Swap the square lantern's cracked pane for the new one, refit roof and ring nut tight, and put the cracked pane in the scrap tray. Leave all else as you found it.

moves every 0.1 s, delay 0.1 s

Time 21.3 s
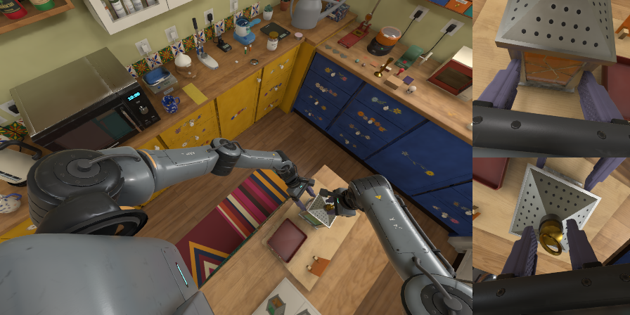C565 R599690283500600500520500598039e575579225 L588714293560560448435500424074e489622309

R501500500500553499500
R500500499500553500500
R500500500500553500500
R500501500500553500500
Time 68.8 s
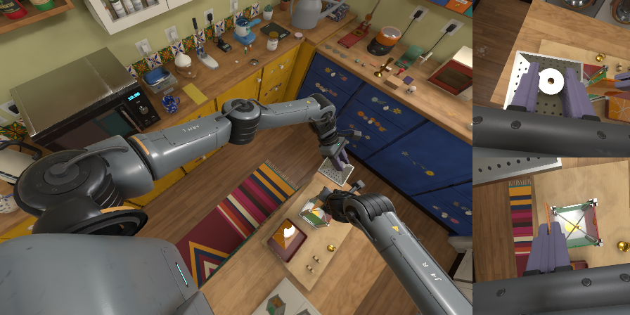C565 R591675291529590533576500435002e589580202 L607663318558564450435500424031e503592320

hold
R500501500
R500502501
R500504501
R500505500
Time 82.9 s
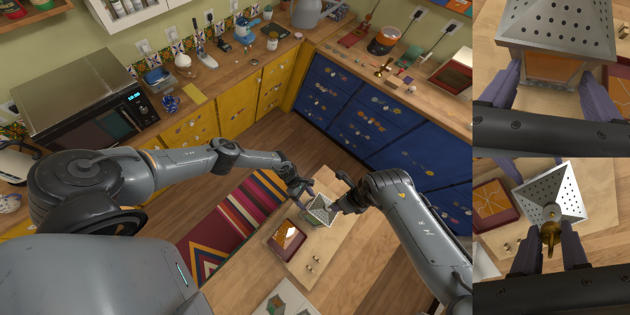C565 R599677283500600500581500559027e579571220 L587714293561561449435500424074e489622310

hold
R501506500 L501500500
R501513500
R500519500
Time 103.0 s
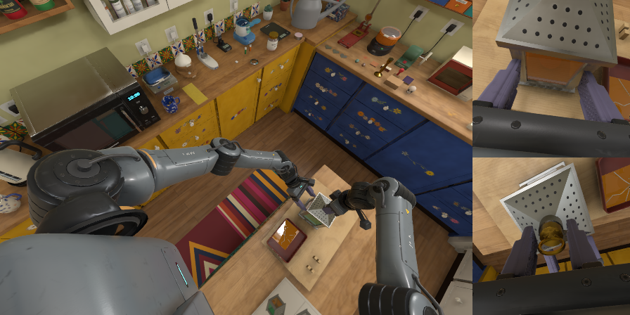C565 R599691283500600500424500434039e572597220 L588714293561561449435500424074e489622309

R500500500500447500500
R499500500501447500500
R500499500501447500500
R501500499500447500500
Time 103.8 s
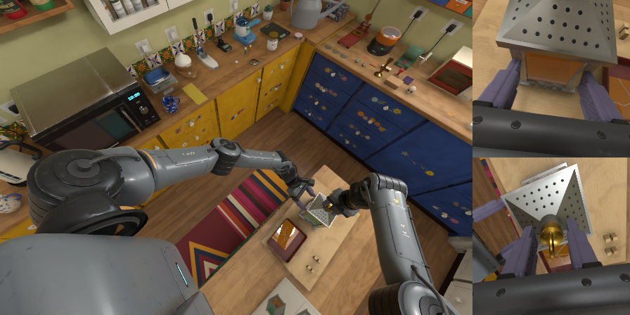C565 R599691283500600500570500429039e573591222 L588714293561561449435500424074e489622309

R500500499501447500500
R501500500500447500500
R500500501500447500500
R500499501500447500500
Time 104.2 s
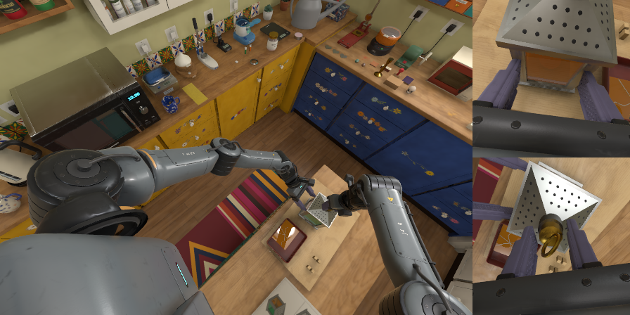C565 R599691283500600500600500502039e574587222 L588714293561561449435500424074e489622309

R500500499500451500461
R500500500501468500500
R500500500500485500500
R501500499500495500500
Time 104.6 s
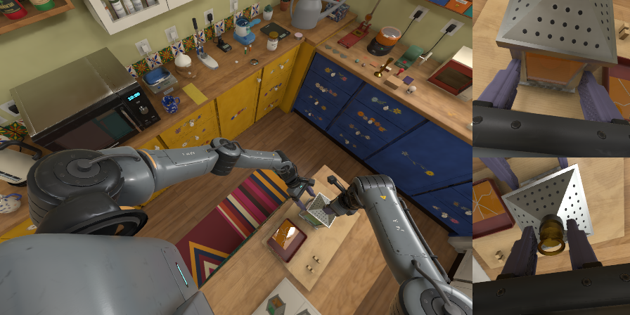C565 R599690283500600500576500565039e575583223 L588714293561561449435500424074e489622309

hold
R500500500
hold
hold
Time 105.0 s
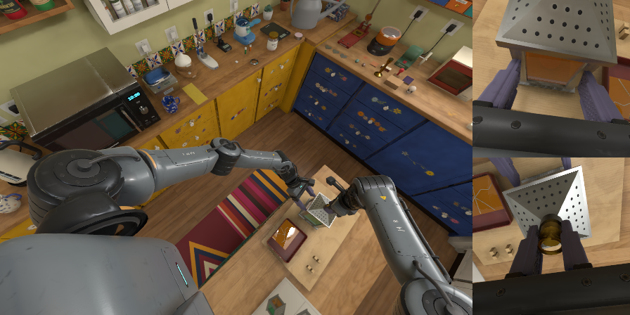C565 R599690283500600500573500568027e575583223 L588714293561561449435500424074e489622309

hold
R500500500500523500500
R500500500500545500500
R500500500500552500500
R500500500500553500500
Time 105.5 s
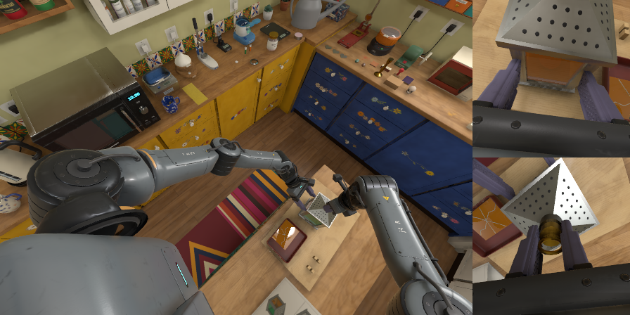C565 R599690283500600500595500530027e575585222 L588714293561561449435500424074e489622309

R500500501500553500500
R500500501500553500500
R500500501500553500500
R500500500500553500500
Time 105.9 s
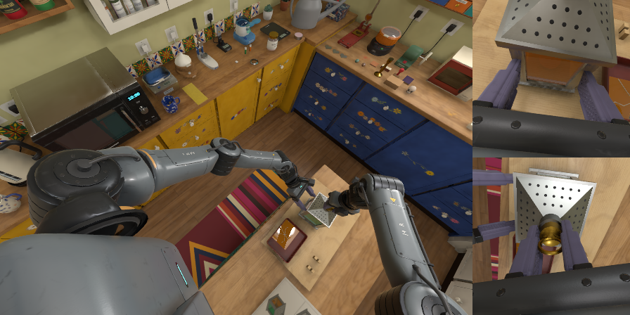C565 R599690283500600500587500451027e574590221 L588714293561561449435500424074e489622309

R500500500500553500500
R500500500500553500500
R500500501500552500500
R500500501500553501500
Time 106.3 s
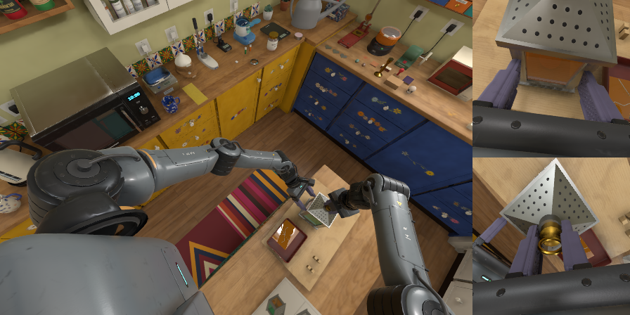C565 R599690283500600500524500403027e573593221 L588714293561561449435500424074e489622309

R500500500500553500500
R500500500500553500500
R500500501500553500500
R500500501500553500500
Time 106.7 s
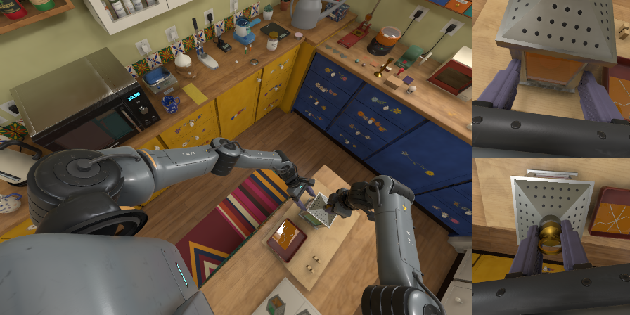C565 R599691283500600500446500416027e572596220 L588714293561561449435500424074e489622309

R500500501500553500500
R500500501500552500500
R500500501500553500500
R500500501500553500500
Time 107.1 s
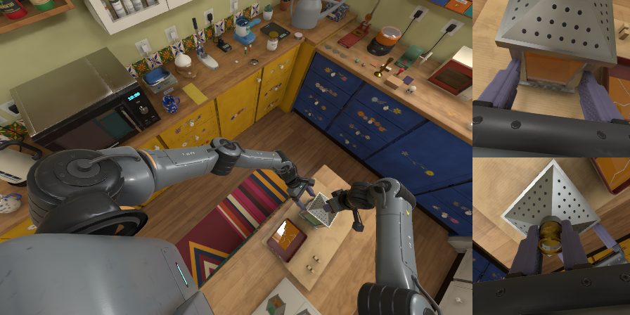C565 R599691283500600500402500481027e571599220 L588714293561561449435500424074e489622309

R500500501500553500500
R500500501501553500500
R500500500501553500500
R500500500500553500500
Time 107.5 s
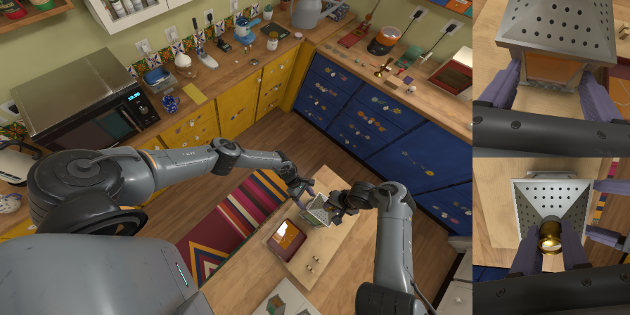C565 R599691283500600500419500559027e571601219 L588714293561561449435500424074e489622309

R500500501500553500500e499502500
R500500501500553500500
R500500500500553500500
R500500500500549500512
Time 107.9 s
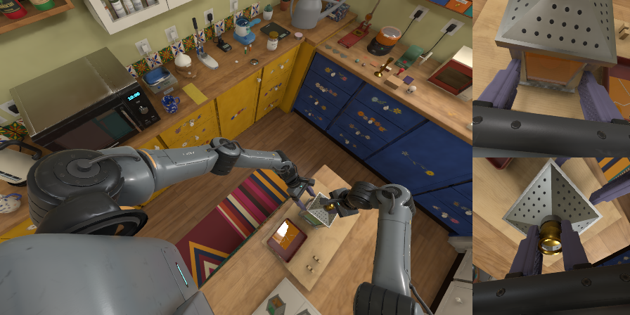C565 R599690283500600500487500599027e570603218 L588714293561561449435500424074e489622310

R500500500500533500500
R500500500500512500500
R500500500500483500500
R500500500500459500500
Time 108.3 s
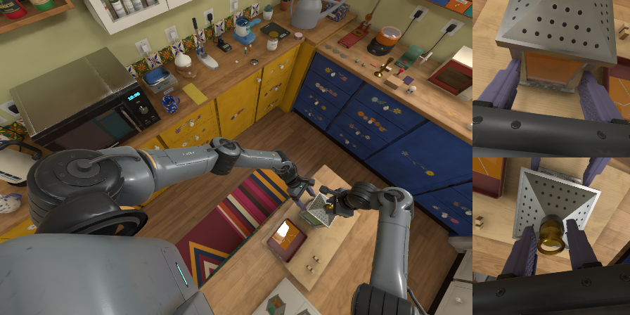C565 R599690283500600500522500597039e570605217 L588714293561561449435500424074e489622310

R500500500500449500500
R500500500500447500500
R500500500500447501500
R500500500500448501500
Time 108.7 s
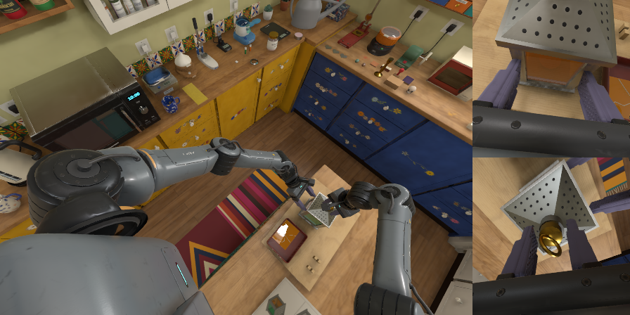C565 R599690283500600500448500585039e570603218 L588714293561561449435500424074e489622310

R500499500501448500500
R500499500501448500500
R500500500500448500500
R500500500500448500500
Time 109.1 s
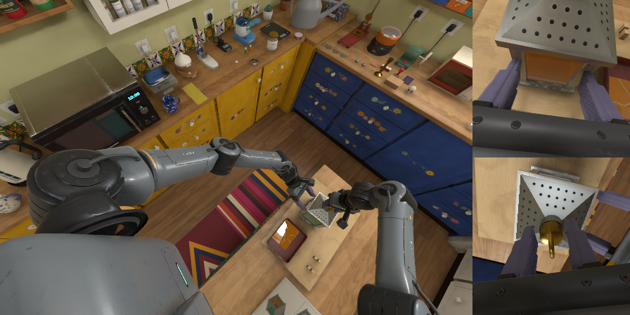C565 R599690283499600500402499522039e571600218 L588714293561561449435500424074e489622310

R500500500500448500500
R500500500500448500500
R500500500500448500500
R500499500500448500500
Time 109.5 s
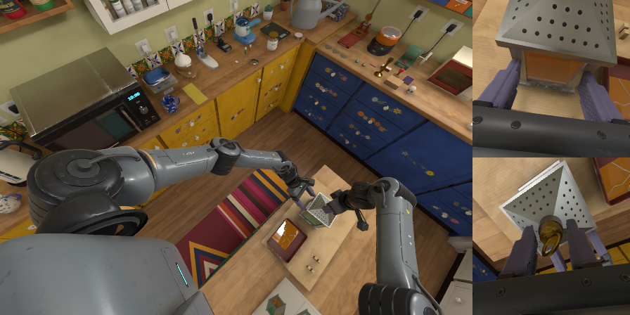C565 R599690283499600500416499445039e572598220 L588714293561561449435500424074e489622310

R500500500500448500500
R500500500501448500500
R500500500501448500500e505491500
R500500500500451500461
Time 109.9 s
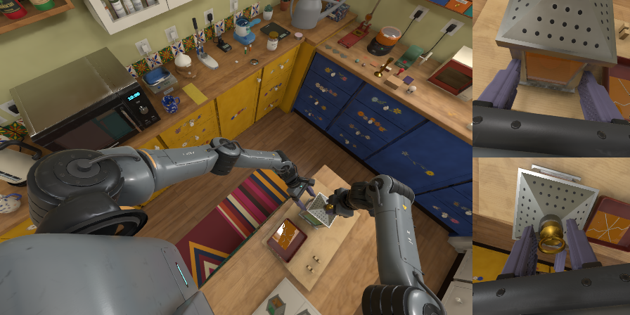C565 R599690283499600500481500402039e572596220 L588714293561561449435500424074e489622310

R500499501500467500500
R500500500500485500500
hold
hold
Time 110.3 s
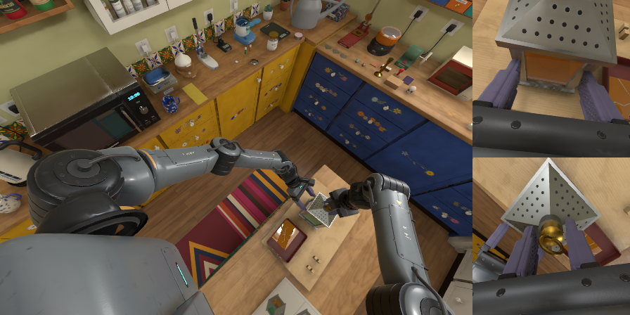C565 R599690283499600500523500403029e573593221 L588714293561561449435500424074e489622310

hold
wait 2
R500500500500521500500
R500500500500543500500
R500500500500551500500
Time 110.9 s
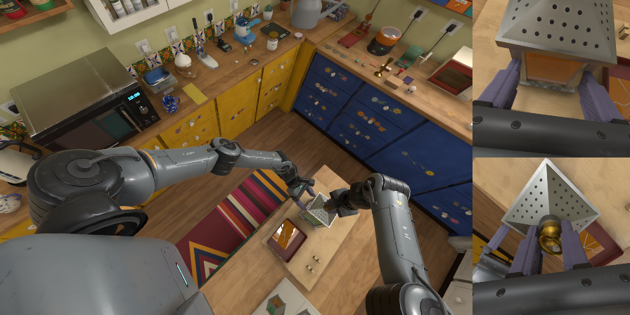C565 R599690283499600500510500400027e573593221 L588714293561561449435500424074e489622310

R500500500500551500500
R500500501500551500500
R500500501500551500500
R500500500500551500500
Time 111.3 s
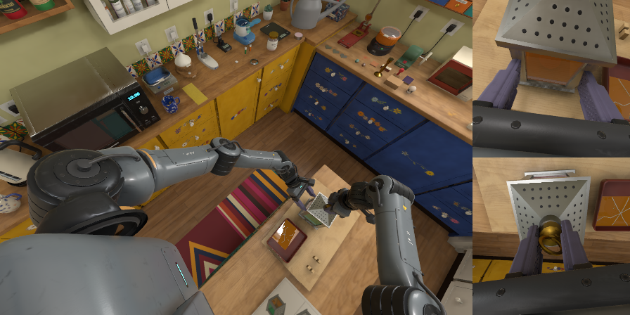C565 R599690283500600500437500423027e572596220 L588714293561561449435500424074e489622310

R500500500500551500500
R500500500500550500500
R500500501500550500500
R500500501500548500500
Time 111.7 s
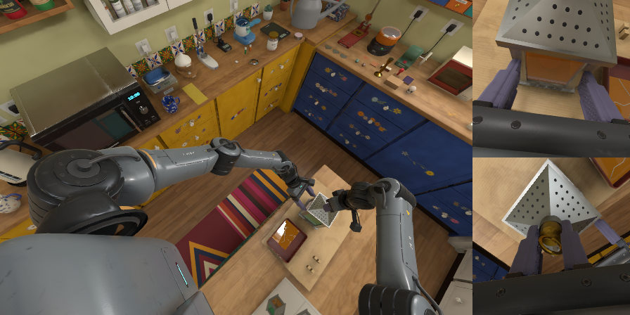C565 R599690283500600500401500489027e572599219 L588714293561561449435500424074e489622310

R500500500500544500500
R500500500500540500500
R500500500500537500500
R500500501500533500500
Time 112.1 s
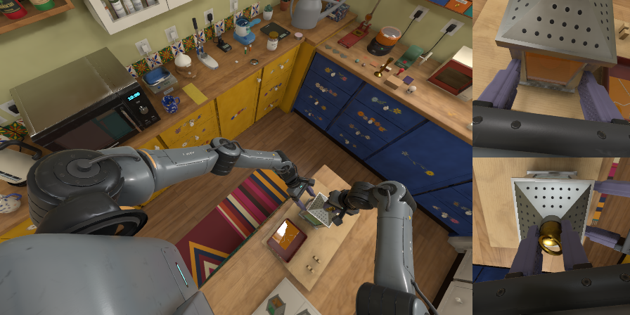C565 R599690283500600500416500555027e571601219 L588714293561561449435500424074e489622310

R500500500500529500500
R500500500501526500500
R500500500501523500500
R500500501500519500500
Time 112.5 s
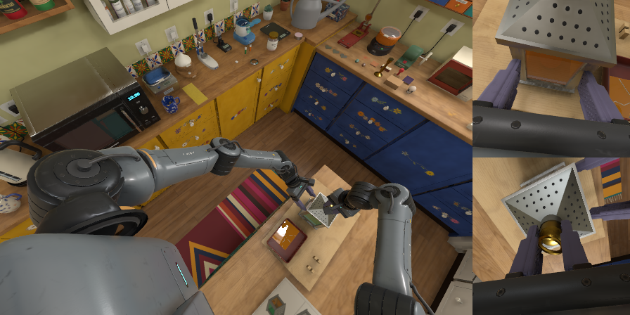C565 R599691283500600500449500586027e571603218 L588714293561561449435500424074e489622310

R499500501500515500500
R499500501500509500500
hold
hold
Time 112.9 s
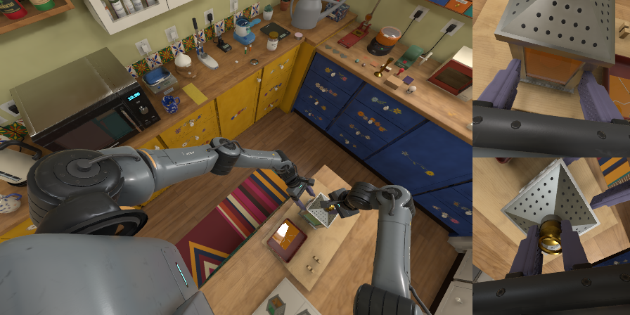C565 R599691283500600500468500595027e570603218 L587714293560561449435500424074e489622310

R500500501501501501523
hold
R500500501500500500500
hold
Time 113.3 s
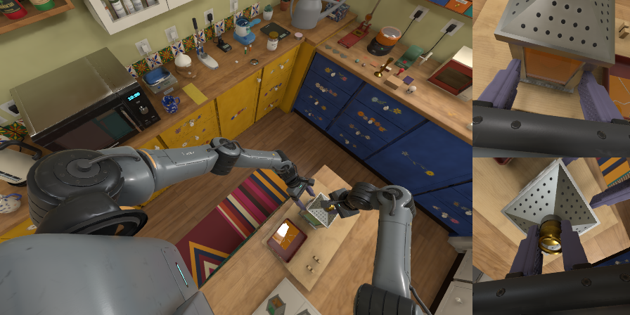C565 R599691283500600500469500595027e570603218 L587714293560561448435500424074e489622310

hold
hold
R500499500
R500494500 L498499502
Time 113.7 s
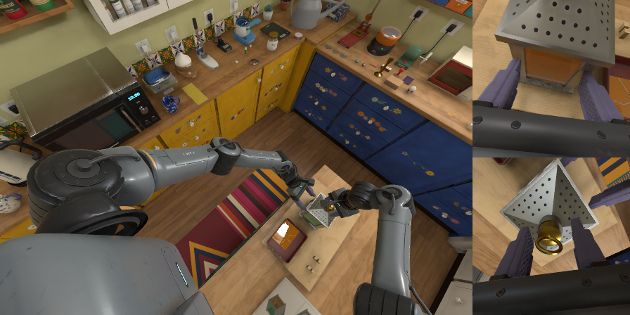C565 R599691283500600500469500595050e570603218 L588714293561561448435500424074e489622310

R501489499 L495497505
R501484499 L492495509
R499481499501500500500 L490494510
R500480501502500500500e512488493 L489494510
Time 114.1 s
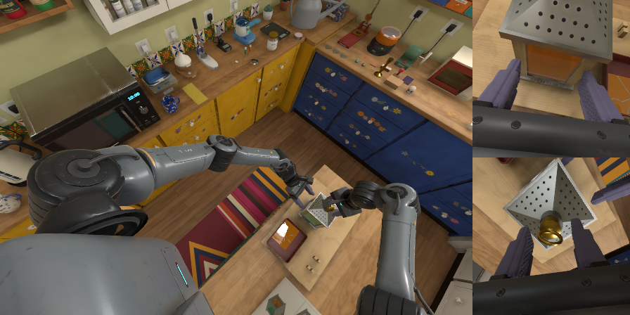C565 R599686283500600500469500595050e572603217 L586712295561561449435500424074e486622313

R500480497503500499500e521482485 L485490512
R500478491506500499500e528488467 L480483517
R496483483509500499500e528500450 L473478519
R495490479514500498500e524510436 L470471518
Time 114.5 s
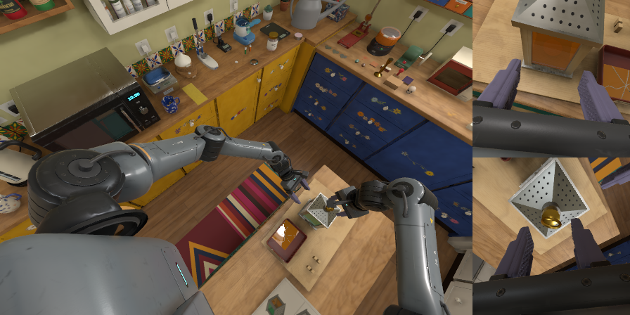C565 R599677281502600506469495595050e580598208 L579708301561561449436500423074e475621323

R494496476517500497500e517516427 L469467517
R493500475518500497500e507520425 L471469514
R493501475519500497500e497522425 L476476511
R495501475519500496500e491518426 L485483508
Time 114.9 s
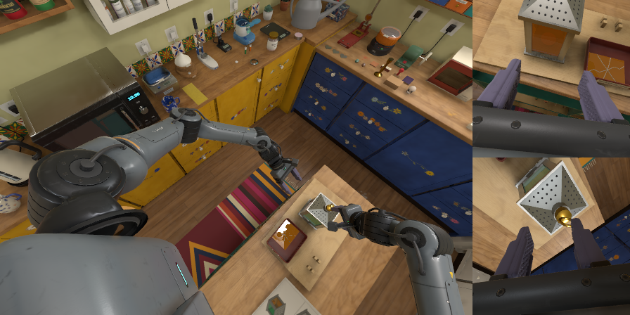C565 R596674271506595529468474591050e588604178 L566694308561561449436500423074e457615335

R496500475519500496500 L491490504
R496499476518500496500 L497495501
R496499479515500497500
R498500486511500498500
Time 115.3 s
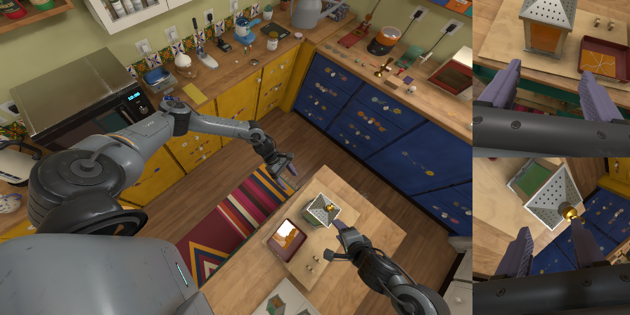C565 R594674260511583554466452581050e583609148 L561689311561561449436500423074e451612338

R500500492507500498500
hold
R500500499
hold
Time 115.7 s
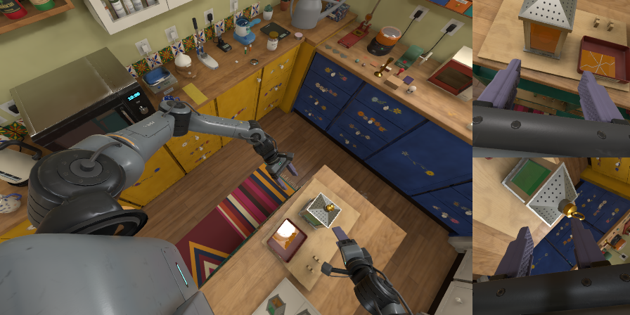C565 R593674256513577563465444575050e580608137 L561689310561561449435500424074e451612338

hold
hold
hold
hold
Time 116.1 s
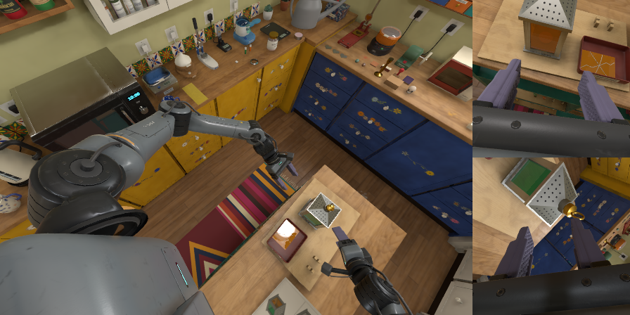C565 R593674256513577563465444575050e579608137 L561689310561561449435500424074e451612338

hold
hold
hold
hold
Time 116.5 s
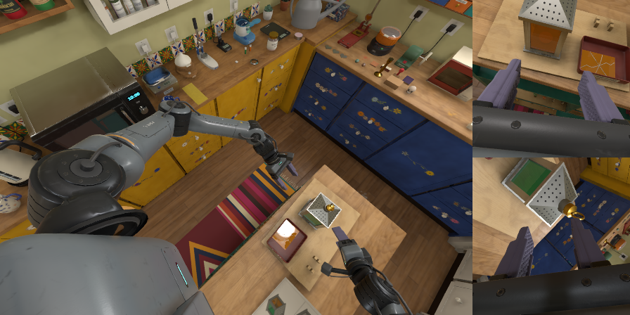C565 R593674256513577563465444575050e579608137 L561689310561561449435500424074e451612338

done
